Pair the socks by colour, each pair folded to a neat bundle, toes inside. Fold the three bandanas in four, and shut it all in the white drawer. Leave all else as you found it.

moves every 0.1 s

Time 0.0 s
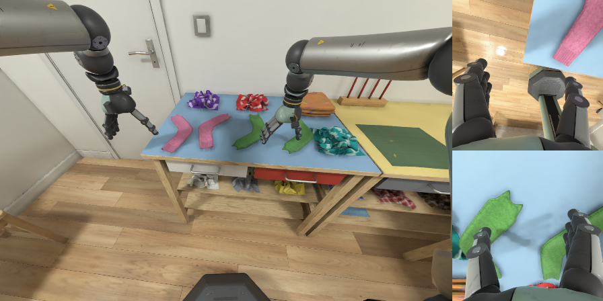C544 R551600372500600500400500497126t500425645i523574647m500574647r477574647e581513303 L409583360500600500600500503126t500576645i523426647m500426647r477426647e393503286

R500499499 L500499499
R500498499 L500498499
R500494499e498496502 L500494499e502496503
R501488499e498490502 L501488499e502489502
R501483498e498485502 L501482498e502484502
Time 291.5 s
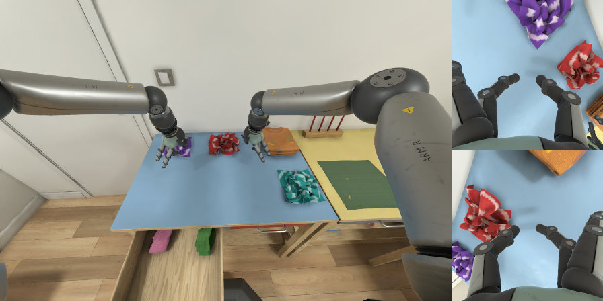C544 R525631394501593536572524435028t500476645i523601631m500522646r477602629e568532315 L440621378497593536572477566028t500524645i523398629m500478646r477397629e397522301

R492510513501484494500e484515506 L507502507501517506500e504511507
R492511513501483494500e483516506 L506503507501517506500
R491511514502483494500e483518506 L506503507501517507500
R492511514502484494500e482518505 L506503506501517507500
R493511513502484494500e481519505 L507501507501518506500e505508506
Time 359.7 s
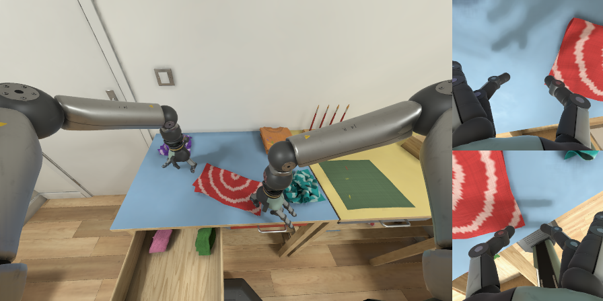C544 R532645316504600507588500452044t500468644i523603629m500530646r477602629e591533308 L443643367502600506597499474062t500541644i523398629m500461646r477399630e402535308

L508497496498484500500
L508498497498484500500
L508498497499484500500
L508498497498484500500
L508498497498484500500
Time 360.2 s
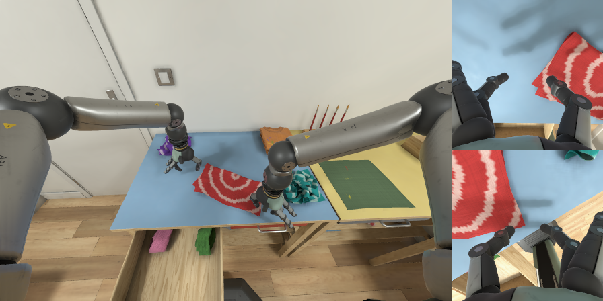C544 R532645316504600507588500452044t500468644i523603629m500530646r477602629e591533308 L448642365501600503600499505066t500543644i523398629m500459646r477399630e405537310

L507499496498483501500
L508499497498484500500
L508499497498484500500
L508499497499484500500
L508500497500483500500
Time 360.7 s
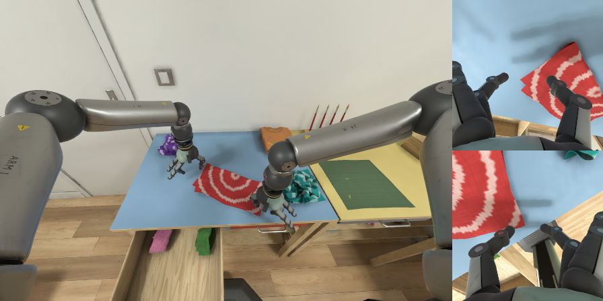C544 R532645316504600507588500452044t500468644i523603629m500530646r477602629e591533307 L452642364500600500593500536066t500543644i523398629m500459646r477399630e408540311

L509501497500483500500
L509502496500484500500
L509502496500484500500
L510503496500484500500
L509505497500483500500
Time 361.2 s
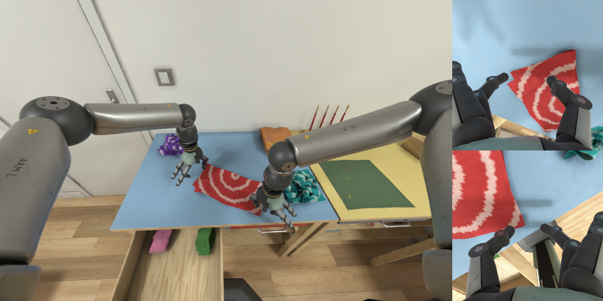C544 R532645316504600507588500452044t500468644i523603629m500530646r477602629e591533308 L457644362500600500577500564066t500543644i523398629m500459646r477399630e410543312

L507507498500484500500
L505509498500484500500
L503510498500485500500
L501514499500491500500
L500517499500497500500
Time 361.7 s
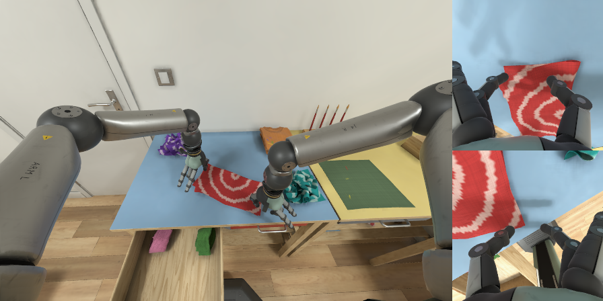C544 R532645316504600507588500452044t500468644i523603629m500530646r477602629e591534308 L460650362500600500557500582066t500543644i523398629m500459646r477399630e412549313

L500512499
hold
hold
hold
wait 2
L500500499
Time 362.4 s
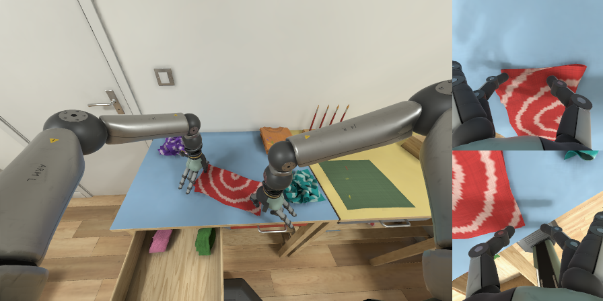C544 R532645316504600507588500452044t500468644i523603629m500530646r477602629e591533308 L460653362500600500557500582066t500543644i523398629m500459646r477399630e412551314

L500501499
L500502499
hold
L499501499
L499501499
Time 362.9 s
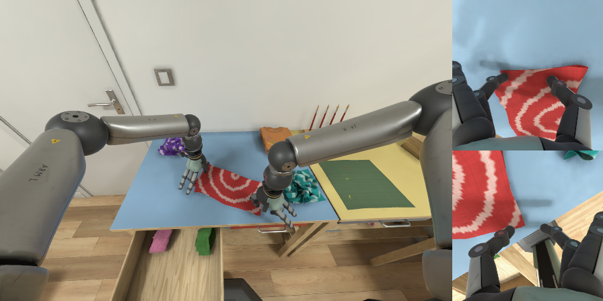C544 R532645316504600507588500452044t500468644i523603629m500530646r477602629e591533308 L460654362500600500557500582066t500543644i523398629m500459646r477399630e413551314

L500502499
hold
Lt500501501
Lm500500501
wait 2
Lt500504500m500496500
L500502500500498500500t500509500m500491500
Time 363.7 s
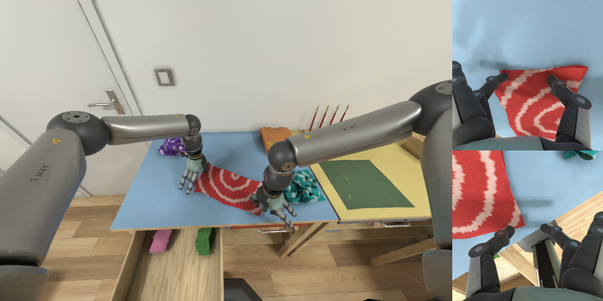C544 R532645317504600507588500452044t500468644i523603629m500530646r477602629e591534308 L460654363500600500557500582069t500544645i523398629m500458646r477399630e413552314

L500501502500497500500t500514499m500486500
L500501502500497500500t500518499m500482500
L500501502500497500500t500516498m500483499
L500501501500497500500t500512499m500487499
L500501501500497500500t500507499m500492499
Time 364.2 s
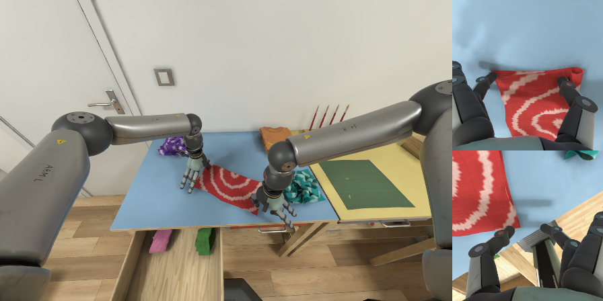C544 R532645316504600507588500452044t500468644i523603629m500530646r477602629e591534308 L460655364500600500552500586107t500563644i523398629m500438646r477399630e415552314

L500500502501498500500
L500500502500498500500t500495501m500500501
L501501502500497500500t500483502i500503502m500516503r500501500
L501501502500497500500t500471501i500506505m500536501r500503503
L499501500t500461497i500506505m500553494r500505504
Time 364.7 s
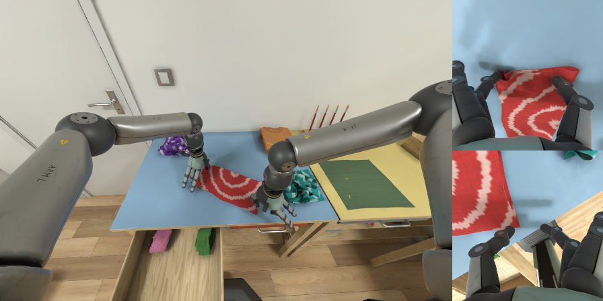C544 R532645317504600508588500452044t500468644i523603629m500530646r477602629e591534308 L461654366500600500548500588075t500547646i523401632m500454648r477402633e416553315

Lt500465495i500506505m500551491r500506505
Lt500472493i500506505m500531489r500507505
Lt500485496i500507505m500507497r500507505
Lt500488498i500507504m500502500r500506504
Lt500492501i500507504m500495504r500506504
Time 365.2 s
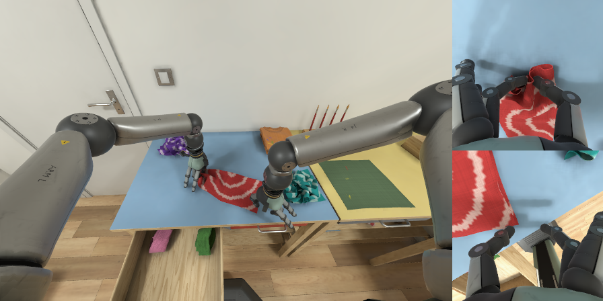C544 R532645316504600507588500452044t500468644i523603629m500530646r477602629e591534307 L461655366500600500548500588005t500515641i523412640m500492640r477411640e416553314

Lt500496502i500507504m500493504
Lt500498502i500507504m500493503
Lt500500502m500495502r500499499
Li500499499m500496502r500496497
Lt500501502i500494496m500497502r500495496
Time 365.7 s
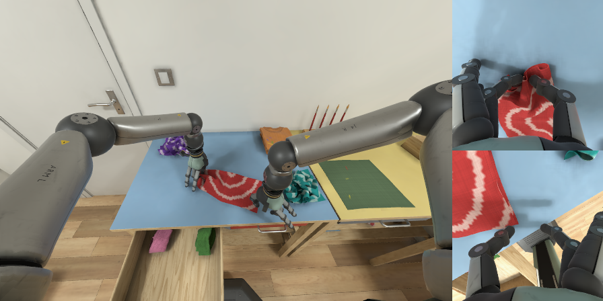C544 R532645317504600507588500452044t500468644i523603629m500530646r477602629e591534308 L461655366500600500548500588011t500512643i523417643m500483645r477412640e416553315

Lt500502502i500491495
Li500491495m500498501r500496497
Li500492495r500495497
L500499499i500495496r500495497
L500498499t500506501i500495496m500497500r500495496
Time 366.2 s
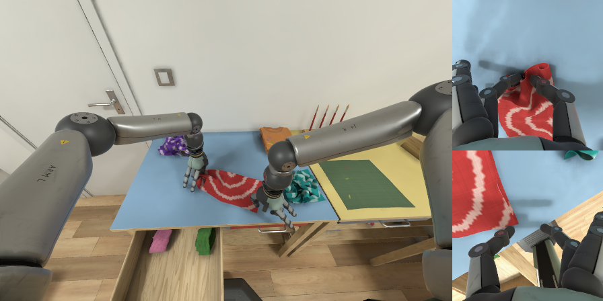C544 R532645317504600507588500452044t500468644i523603629m500530646r477602629e591534308 L461654366500600500548500588014t500513644i523406636m500481646r477405635e416553315

L500497499t500513502i500493495m500492501r500494495
L499493498t500518501i500493494m500490500r500493494
L499489498t500516500i500495496m500491500
L499488499t500510500m500495500
L499489499
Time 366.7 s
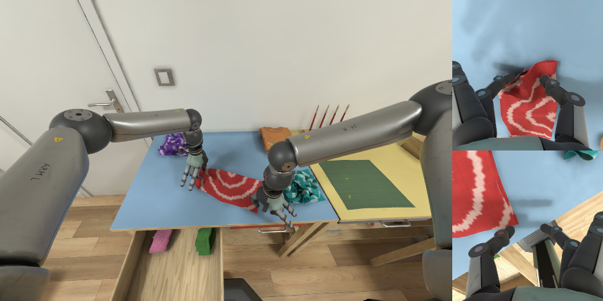C544 R532645316504600507588500452044t500468644i523603629m500530646r477602629e591533308 L460650366500600500548500588042t500531645i523397629m500471646r477398629e415551314

L497489499
L496489499
L495489499
L494490498500501500500
L494491498500503500500
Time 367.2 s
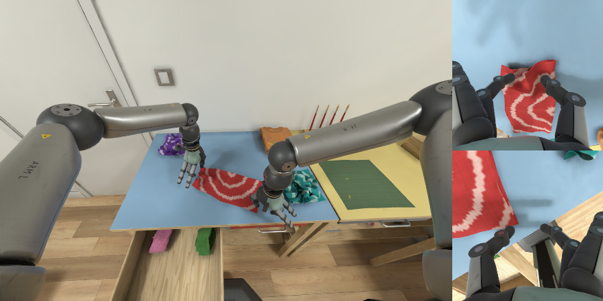C544 R532645316504600507588500452044t500468644i523603629m500530646r477602629e591533307 L458645365500600500549500587043t500532645i523397629m500470647r477398629e412547313

L495492499500506500500
L494492499500507500500
L493492499500507500500
L492492499500507500500
L492493498500507500500
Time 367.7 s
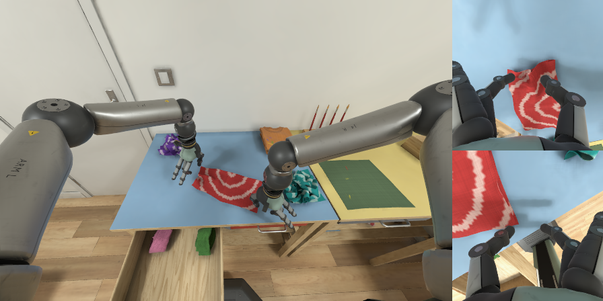C544 R532645316504600507588500452044t500468644i523603629m500530646r477602629e591533307 L454641366500600500560500580043t500532645i523397629m500470647r477398629e410544312

L492493498500507500500
L491493499500507500500
L490494499500506500500
L489494498500506500500
L489494498500507500500
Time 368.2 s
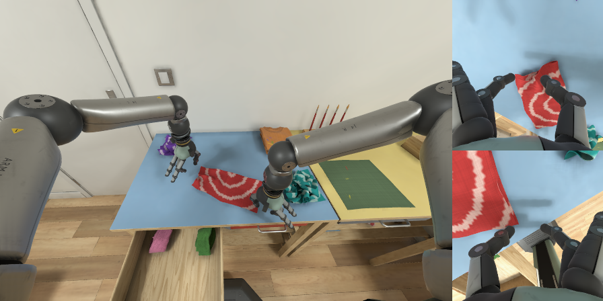C544 R532645316504600507588500452044t500468644i523603629m500530646r477602629e591533307 L449638365500600500570500572043t500532645i523397629m500470647r477398629e406541311

L490495499500507500500
L492496499500505500500
L494497499500504500500
L496498499
hold
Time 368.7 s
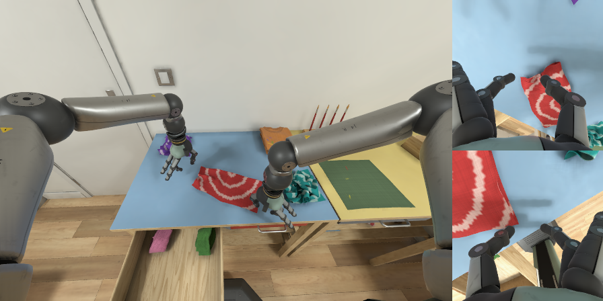C544 R532645316504600507588500452044t500468644i523603629m500530646r477602629e591533308 L446636365500600500575500566043t500532645i523397629m500470647r477398629e403540309

hold
hold
B500504500
B500517501
B501532501
B501541501
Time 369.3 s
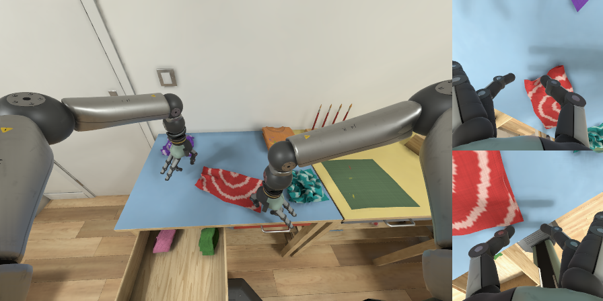C544 R531645316503600507588501452044t500468644i523603629m500530646r477602629e588533308 L444636365499600500575501566043t500532645i523397629m500470647r477398629e401540309

B501542502
B501533502
B501516501
hold
hold
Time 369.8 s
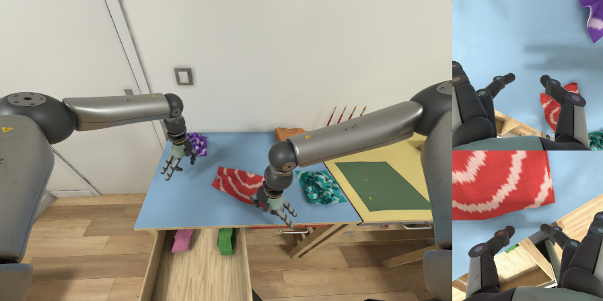C544 R533645316504600507588500452044t500468644i523603629m500530646r477602629e593534307 L447637365501600500575500566043t500532645i523397629m500470647r477398629e406540309

hold
hold
hold
hold
hold
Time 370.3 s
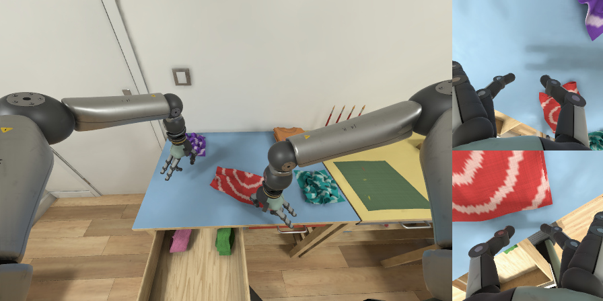C544 R532645316504600507588500452044t500468644i523603629m500530646r477602629e591534308 L446636365500600500575500566043t500532645i523397629m500470647r477398629e404540309

hold
hold
R500498506m500499500 L502499497500496500500t500499500m500501500
R499496513500499500500t500504500m500496500 L505500495500492500500t500495500m500504500
R498495521m500495500 L508501493500488500500m500505500e505500502
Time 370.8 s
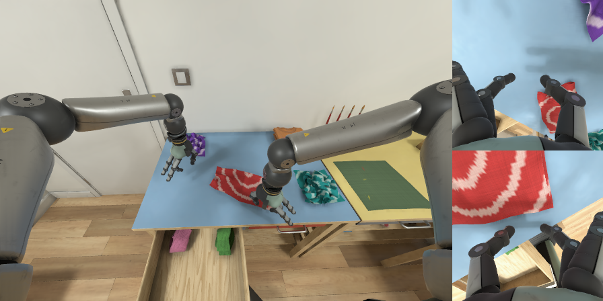C544 R532644319504600507588500452043t500469644i523603629m500529646r477602629e591533307 L447636365500600500571500571041t500531645i523397629m500472647r477398629e403540310

R498494527500498500500 L511501491500484500500t500495500m500505500e506498502
R497494528500498500500t500504500m500496500 L512501491500483500500t500496499m500505499e506499502
R497494528500498500500t500500501m500499500 L513501491500482500500t500489497i500503502m500516495r500504504
R496495526500498500500t500506499i500498502m500490498r500498502 L512501491500482500500t500499500i500501500m500502500r500499500
R495495525500498500500t500501500i500499500m500499500r500501500 L512502491500483500500t500493499i500501501m500508498r500503502e505501502
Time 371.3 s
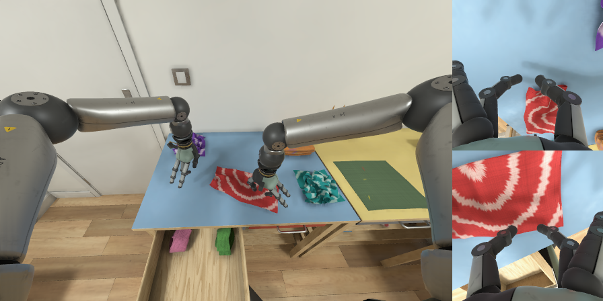C544 R530642335504600507589500455032t500473645i523603629m500523646r477602629e588532309 L453637360500600500544500590020t500522644i523400631m500484644r477399630e405540310

R495496525500498500500t500502500m500498500 L511502491500483500500t500503501i500498498m500493502r500499499e507497502
R495496524500498500500i500501499m500503501 L511501491500482500500t500503501m500494502r500497497
R495497521500498500500i500502498 L511501492500482500500r500497498
R494497520 L511502492500483500500i500496496r500496496
R494497520500498501500i500504496 L511502492500483500500i500496496r500497497e509500503
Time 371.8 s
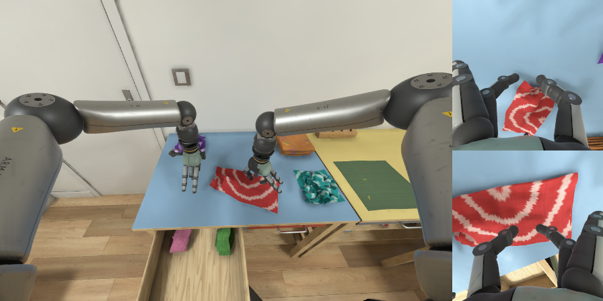C544 R527640348503600506591500458030t500475645i523599632m500522646r477602630e581532311 L460639356500600500512500599029t500524645i523401633m500477647r477399631e407541311

R494498518i500504496 L511501493500483500500r500498498e509495502
R493498516500498500500 L512501493501483499500e506500502
R493499515500498500500 L511502493502483497500
R491499515500497500500 L510501493503483496500
R490500515500497500500 L510501493503484495500i500496496
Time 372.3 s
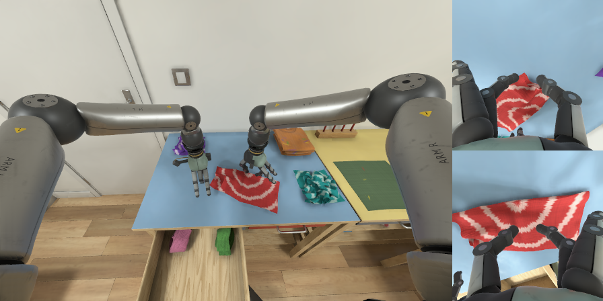C544 R523640358502600506593500463030t500475645i523599632m500522646r477602630e574533314 L466640353503600503479498598030t500525645i523402633m500477647r477397629e407542311

R489500514500497500500 L510501492504485494500
R488500514500497500500 L510501492504484494500
R487500514500497500500 L511501492504484494500i500496496
R486501513500497500500 L511501492504484494500
R485501512500497501500 L510501493504484494500
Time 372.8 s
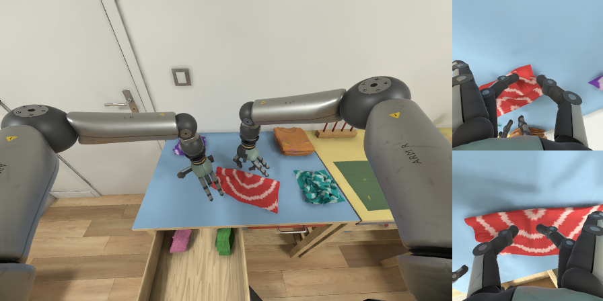C544 R517641366502600505595499468030t500475645i523599632m500522646r477602630e564536316 L472641349512598513450495586030t500525645i523402633m500477647r477397629e401546309

R483501511500497501500 L511501493504484494500i500496496
R483502510500497500500 L511502493504485494500
R482503510500497500500 L511502494505484494500
R482503508500497500500 L509503495504484494500
R482503506500497500500 L509504495504484494500i500496496
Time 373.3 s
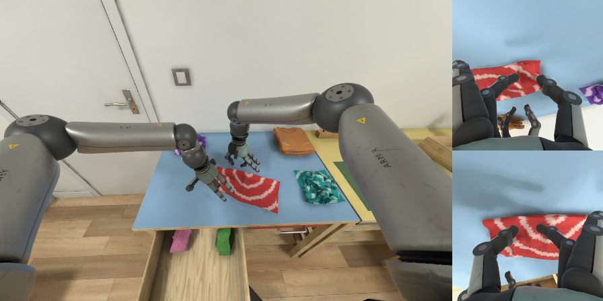C544 R507642373501600504597500474030t500475645i523599632m500522646r477602630e552539318 L478643347517595525425496566030t500525645i523402633m500477647r477397629e399551309

R481504505500497500500 L510505495504484494500
R480505503500497501500 L510505497504485494500
R479509498500498501500 L509509499503488495500
R479513494500499500500 L508514502503491497500i500496496
R482516491500499500500 L506518505
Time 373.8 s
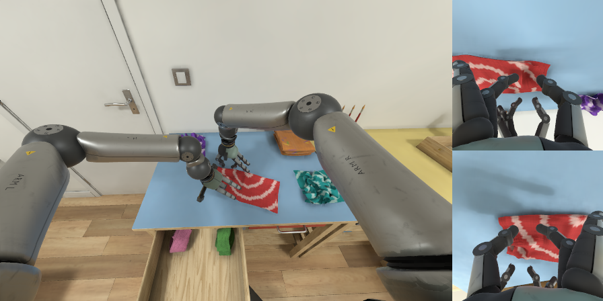C544 R495647373501600503598500478030t500475645i523599632m500522646r477602630e540545318 L483648347518592536411500545030t500525645i523403634m500477647r477397629e401558310

R487515490 L504517507
R493510492 L502511504500500500500
L501503501i500496497
hold
hold
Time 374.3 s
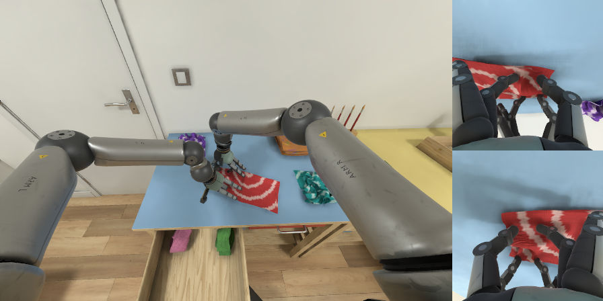C544 R491652371501600503598500479030t500475645i523599632m500522646r477602630e538547318 L484653349518591537410500544030t500525645i523401633m500477647r477397629e402561310

Li500496496
hold
Li500496497
R501499499 Li500497498
Li500497497
R501499499
